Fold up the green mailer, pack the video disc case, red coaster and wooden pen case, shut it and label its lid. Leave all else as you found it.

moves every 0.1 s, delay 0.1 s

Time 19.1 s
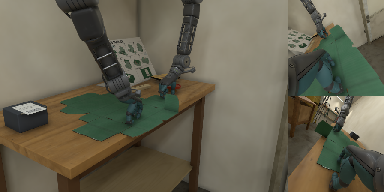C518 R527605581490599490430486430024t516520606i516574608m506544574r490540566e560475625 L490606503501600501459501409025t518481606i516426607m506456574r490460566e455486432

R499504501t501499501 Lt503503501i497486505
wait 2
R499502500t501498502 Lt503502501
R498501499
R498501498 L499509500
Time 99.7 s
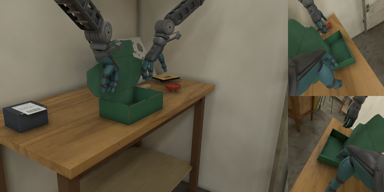C518 R512568561515598514429521433096t515488623i521601626m504606625r488607622e575462621 L465569491484597481464476410045t514484624i521424625m504423626r487423621e439463411

R503500524498511496500
R505500542497518493500
R506499557496523492500
R508499564497527491500
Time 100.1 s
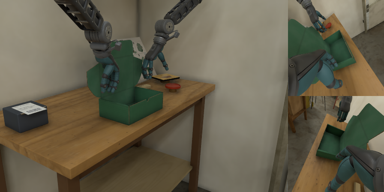C518 R514568572524597508420524445096t515488623i521601626m504606625r488607622e574458625 L465569492484597481464476410045t514484624i521424625m504423626r487423621e439463411

R509500568500528491500
R509502567505527492500e492474522
R509504565512524494500e493480517
R509506564518523494500e492487514
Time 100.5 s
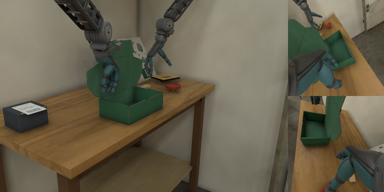C518 R518568599536593498409535479096t515488623i521601626m504606625r488607622e571446637 L465569492484597481464476410045t514484624i521424625m504423626r487423621e439463411

R509506563522522494500e495494508
R509506563522522496500e497499503
R509507561519522499500e499500501
R509508559515522503500e499501500
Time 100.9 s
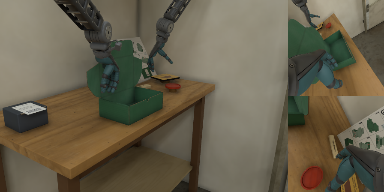C518 R522571625543589512411541518096t515488623i521601626m504606625r488607622e568442641 L465569491484597481464476410045t514484624i521424625m504423626r487423621e439463411

R509508555510523509500e497496504
R510508551505523515500e496491507
R510507550502523520500e496493506
R510508548501522522500e499499501
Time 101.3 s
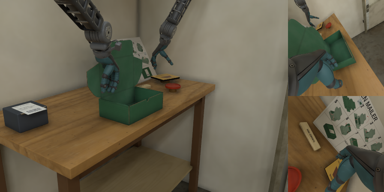C518 R525574647534594509417525550096t515488623i521601626m504606625r488607622e567441643 L465569492484597481464476410045t514484624i521424625m504423626r487423621e439463411

R510509545500522523500e504507494
R509508542499521521500
R509507535499518518500
R506505525500513513500
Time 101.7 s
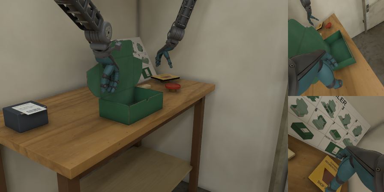C518 R528578665507600502431503573096t515488623i521601626m504606625r488607622e568442641 L465569491484597481464476410045t514484624i521424625m504423626r487423621e439463411

R503503512500507507500
hold
hold
hold
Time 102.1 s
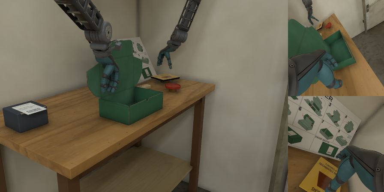C518 R529579670499600502438498578096t515488623i521601626m504606625r488607622e571446636 L465569492484597481464476410045t514484624i521424625m504423626r487423621e439463411

R500500500
Rt500497499i500508497m500502499
Rt500490495i500517492m500508496r500504498
Rt498483490i500523487m500516490r500512493
Rt501481487i500521486m500516489r500515490
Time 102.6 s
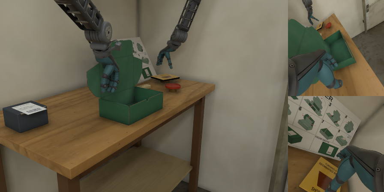C518 R529579670499600502438497578096t515480620i521610622m504611623r488610620e571446636 L465569491484597481464476410045t514484624i521424625m504423626r487423621e439463411

Rt500486488i500516486m500515488r500515489
Ri500507492m500510492
Rt499497497i500504495r500508493
hold
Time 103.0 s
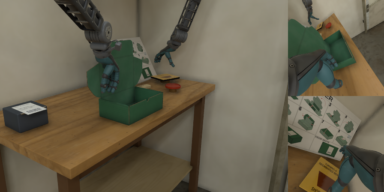C518 R529579670499600502438497578096t515464607i521629608m504630609r487627608e571446636 L465569491484597481464476410045t514484624i521424625m504423626r487423621e439463411

R500501500t501503502i500498502m500497502r500500499
R501508499t501505503i500496503m500497501
R502516499500501500500t501502502i500497502m500498502r500498502
R503524498t500506504i500496503m500498502
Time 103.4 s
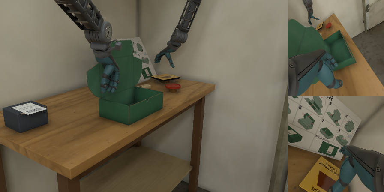C518 R529580670499600502438497578096t515467609i521627610m504628610r487628606e572448635 L465569492484597481464476410045t514484624i521424625m504423626r487423621e439463411

R503527498t500499500i500501500m500500501
R503526498t500499499
R502522498
R500519500
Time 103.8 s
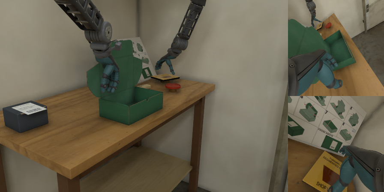C518 R530591669499600502438498579096t515467609i521627610m504627611r487628607e572459628 L465569491484597481464476410045t514484624i521424625m504423626r487423621e439463411

R500517500
R500514500
R501511500
R500507500
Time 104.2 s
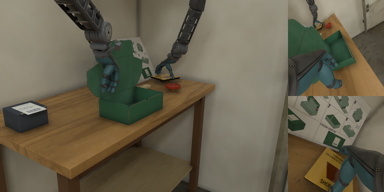C518 R530597669499600502438497579096t515467609i521627610m504628611r487628607e569466625 L465569491484597481464476410045t514484624i521424625m504423626r487423621e439463411

hold
hold
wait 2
Rt500502502i500494505m500495504r500495504
Rt500509508i500486510m500487510r500488509
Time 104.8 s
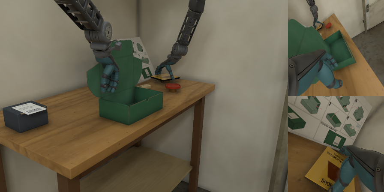C518 R530598669499600502439497579096t515467609i521627610m504627611r487627608e568468624 L465569491484597481464476410045t514484624i521424625m504423626r487423621e439463411

Rt500511508i500486509m500487509r500488509
Rt500510506i500490506m500488508r500488508
Rt500500501i500499500m500497502r500495503
Rt499498498i500497501m500500499r500499500
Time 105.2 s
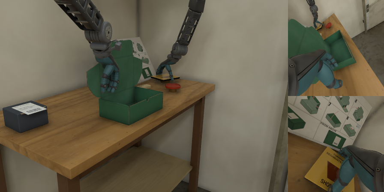C518 R530598669499600502438497579096t516474615i521616619m504615622r487614618e568468624 L465569492484597481464476410045t514484624i521424625m504423626r487423621e439463411

Rt499503500i500495502m500500498r500499500
Rt500507503i500494503m500497500
Ri500495502
Rt500508504i500491504m500494503r500498501
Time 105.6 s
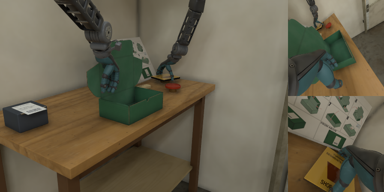C518 R530598669499600502439497579096t516476616i521615619m504614620r487614617e568468624 L465569492484597481464476410045t514484624i521424625m504423626r487423621e439463411

Rt499507503i500490505m500493503r500497501
hold
Rt498506502i500489504
R500501500
R500498500
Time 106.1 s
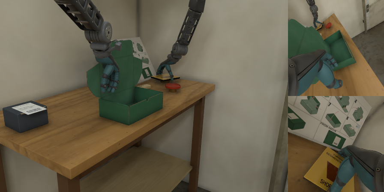C518 R530598669498600502439497579096t516477617i521615620m504613622r487613618e568467624 L465569492484597481464476410045t514484624i521424625m504423626r487423621e439463411

R500490500
R500481496500499499500
R499475488501495498500t497506502i500490504r500497501
R497474475502488495500
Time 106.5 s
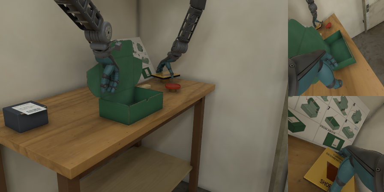C518 R530593668499600502438498578096t516477617i521614620m504613622r487613618e570464625 L465569492484597481464476410045t514484624i521424625m504423626r487423621e439463411

R494475460502481493500e506465519
R492477449502476491500e500467522
R492479441503473490500e494471524
R492481439502472490500e490477523
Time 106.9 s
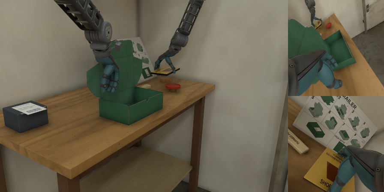C518 R528583651508599507419503559096t516477617i521614620m504613622r487613618e573451632 L465569492484597481464476410045t514484624i521424625m504423626r487423621e439463411

R492483438499473492500t497505501r501496501e487483522
R493487438496475494500e490490515
R493491438493476496500
R493495436490477497500
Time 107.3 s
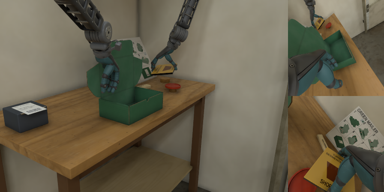C518 R526577626515598510404512525096t516478617i521615620m504614622r488614617e569443640 L465569492484597481464476410045t514484624i521424625m504423626r487423621e439463411

R493496437488478498500
R493496436487478499500
R493496437487478499500
R492497437488478498500t496503501
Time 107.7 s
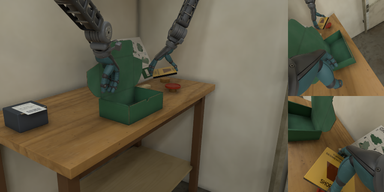C518 R523575600516599500402516492096t516478617i521615620m504614622r488614617e570445638 L465569491484597481464476410045t514484624i521424625m504423626r487423621e439463411

R490497437489479499500
R487497438490479500500
R482499440493479502500
R474501443496480504500
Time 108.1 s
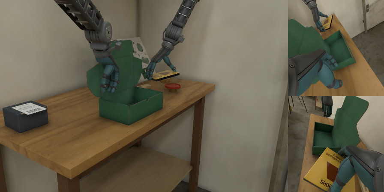C518 R519574574519598491409514461096t515477617i521614620m504613622r488613617e567453637 L465569491484597481464476410045t514484624i521424625m504423626r487423621e439463411

R467503445499481506500
R463504447500482507500i499491503m501494501r500495502
R461505448501482508500e467545486
R461505449501482508500
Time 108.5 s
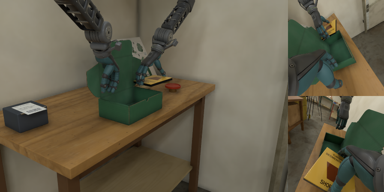C518 R506575552512599493421506439096t515477617i521614620m504613622r488613618e558470633 L465569492483597481464476410045t514484624i521424625m504423626r487423621e439463411

R461505450502483509500
R464504453502484508500
R469503459501486507500
R477502472501490505500t498504500
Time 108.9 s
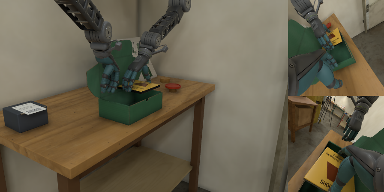C518 R490577532502600498437499422096t515477617i521614620m504613622r488613618e544486625 L465569491483597481464476410045t514484624i521424625m504423626r487423621e439463411

R489501486
hold
hold
R500500501499500500500
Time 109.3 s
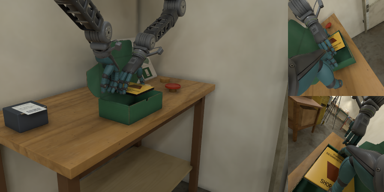C518 R486578527499600499443498418096t516478617i521615619m504614622r488614618e537492621 L465569492484597481464476410045t514484624i521424625m504423626r487423621e439463411

R500500500
hold
hold
R500503501t496502501r500494502
R499507501500499500500
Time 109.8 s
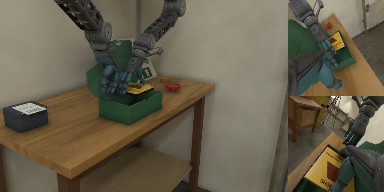C518 R486578527499600498443497418096t516478617i521615619m504614622r488614618e537492621 L465569491484597481464476410045t514484624i521424625m504423626r487423621e439463411

R498512502
R498515502500499500500
R499521502
R499525501
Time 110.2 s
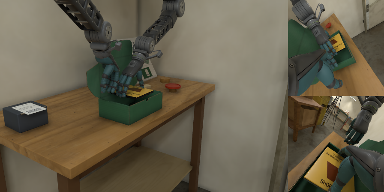C518 R485582528499600498443498418096t515478617i521615619m504614622r487613618e535492621 L465569491484597481464476410045t514484624i521424625m504423626r487423621e439463411

R499528500
R499528500
R500526501
R500522501
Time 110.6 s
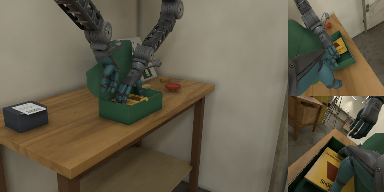C518 R485593528499600498444498417096t515478617i521615619m504614622r487613618e533495616 L465569491484597481464476410045t514484624i521424625m504423626r487423621e439463411

R499517501
R498512501
R499509501
R499506500
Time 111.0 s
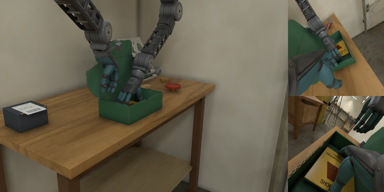C518 R485600528499600498444498417096t515478617i521615619m504614622r487613618e531497613 L465569491484597481464476410045t514484624i521424625m504423626r487423621e439463411

hold
hold
hold
Rt501501501i500495502m500497501r500497501
Rt499500500i500499500m500499500r500499500
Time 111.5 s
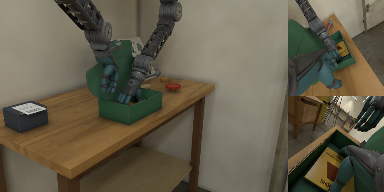C518 R484602528499600498444497417096t515477617i521615619m504614622r487613618e531498612 L465569491484597481464476410045t514484624i521424625m504423626r487423621e439463411

Rt499499499i500502499m500502499r500502499
Rt498497498i500504497m500504497r500505497
Rt499493496i500509493m500509493r500508494
Rt498492493i500509492m500510491r500509493
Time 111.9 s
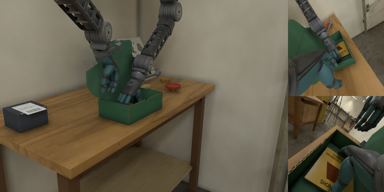C518 R484602528499600498444498417096t515474616i521618617m504617619r487617616e531498612 L465569491484597481464476410045t514484624i521424625m504423626r487423621e439463411

Rt500495496i500506495m500507494r500507494
Ri500502499m500503498r500504497
Rt501501500
R500499500
R500495500i500499500
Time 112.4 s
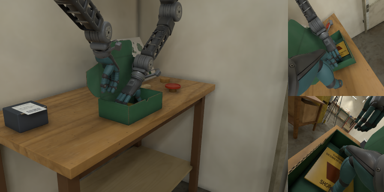C518 R484602528499600498444498417096t515468611i521626611m504626612r487626609e531498612 L465569491484597481464476410045t514484624i521424625m504423626r487423621e439463411

R500490500
R500485500
R500483500e500495511
R500485500
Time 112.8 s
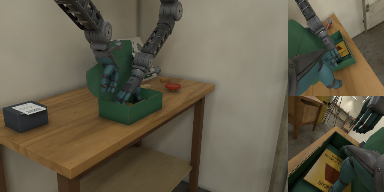C518 R484598528499600498444498417096t515468611i521625611m504626612r487626609e532497614 L465569491484597481464476410045t514484624i521424625m504423626r487423621e439463411

R500491501
hold
hold
hold
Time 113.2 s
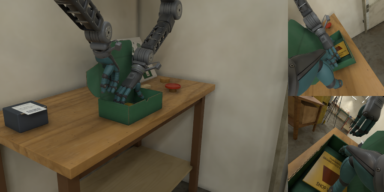C518 R484594529499600498444498417096t515468611i521625611m504626613r487626609e532495616 L465569491484597481464476410045t514484624i521424625m504423626r487423621e439463411

R503484501t500505505i500490508m500489508r500490508
R507467505500501500500t500511508i500489509m500488509r500488509
R515458515500506498500i500487508m500487508r500488508
R522460524500513496500t500507504i500491505m500489506r500492505
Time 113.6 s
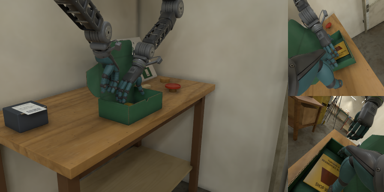C518 R486586530499600498443498418096t515476617i521616619m504616620r487616617e534493620 L465569491484597481464476410045t514484624i521424625m504423626r487423621e439463411

R530470535501521494500t500504502i500493504m500495503r500495503
R536480544501526493500t500504502m500496502r500495503
R538488549503530493500t500507504i500496502e553457506
R536491550505531495500t500508502i500492503m500495502e546457502
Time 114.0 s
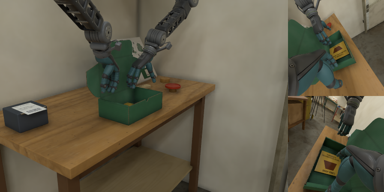C518 R499575545507600498421504439096t515483620i521607624m504607625r487608621e553480626 L465569491484597481464476410045t514484624i521424625m504423626r487423621e439463411

R531492547508532498500t500501500i500499500m500499500r500499500e539462496
R527494545510532500500t500502501e532468494
R524496544509532500500
R523498545506532499500t500501501m500501500
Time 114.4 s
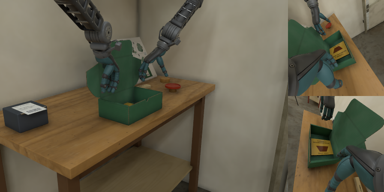C518 R511572564511599504403511479096t515487623i521605624m504606625r487607622e569465626 L465569492484597481464476410045t514484624i521424625m504423626r487423621e439463411

R523500547502532497500
R522502546498532497500
R522503546496532497500
R523504546496532497500
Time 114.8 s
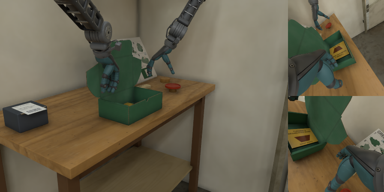C518 R520572582515599498404515523096t515488623i521606624m504606625r487607622e573456629 L465569492484597481464476410045t514484624i521424625m504423626r487423621e439463411

R524506546498532500500
R524507545502532503500
R524508542506531506500
R522509540509530508500e505503492
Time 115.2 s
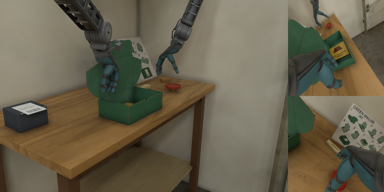C518 R529574600512599491423515562096t515488623i521606624m504606625r487607622e573449633 L465569491484597481464476410045t514484624i521424625m504423626r487423621e439463411

R520509534509526507500
R516508528508520506500
R509505516505512503500
R504502506
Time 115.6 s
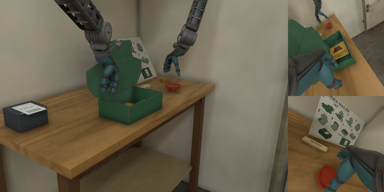C518 R536577614500600500447500585096t515488623i521606624m504606625r487607622e575450629 L465569492484597481464476410045t514484624i521424625m504423626r487423621e439463411

R500500500500501500500
hold
hold
R500508499
R501517498
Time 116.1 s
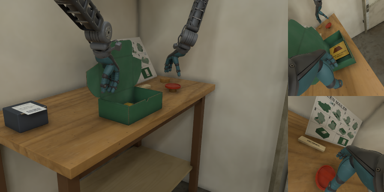C518 R537578614500600500449500586096t515488623i521606624m504606625r487607622e575451629 L465569491484597481464476410045t514484624i521424625m504423626r487423621e439463411

R501524497
R501525497
R501524499
R501521499
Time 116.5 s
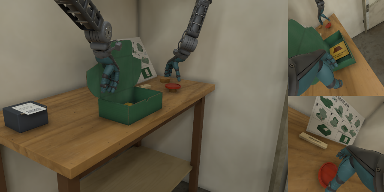C518 R537586614500600500448500586096t515488623i521606624m504606625r487607622e576457623 L465569491484597481464476410045t514484624i521424625m504423626r487423621e439463411

R501518499
R500515500
R500513500
R500510500
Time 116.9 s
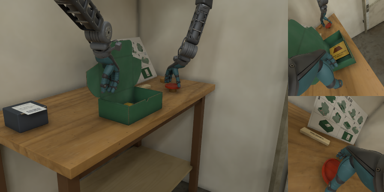C518 R537594613500600500448500586096t515488623i521606624m504606625r487607622e575463618 L465569491484597481464476410045t514484624i521424625m504423626r487423621e439463411

R500506500
hold
hold
hold
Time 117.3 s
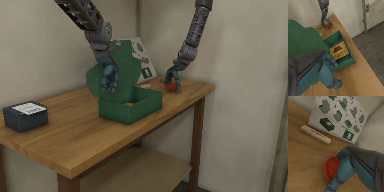C518 R537596613500600500448500586096t515488623i521606624m504606625r487607622e575465616 L465569492484597481464476410045t514484624i521424625m504423626r487423621e439463411

Rt500511501i500491501m500489500r500488500
hold
Rt500507501i500492501m500489500r500490500
Ri500498500m500499500r500495500
Rt500507501i500496501
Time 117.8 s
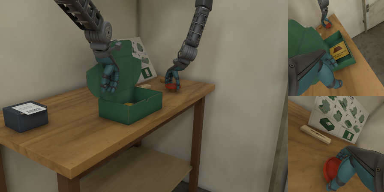C518 R537596613500600500448500586086t515496624i521597625m504597625r487595622e575465616 L465569491484597481464476410045t514484624i521424625m504423626r487423621e439463411

Rt500514501i500494501m500499500
Rt500516501i500492501m500496500
Rt500514501r500498500
Rt500514501i500491501m500494500r500497500
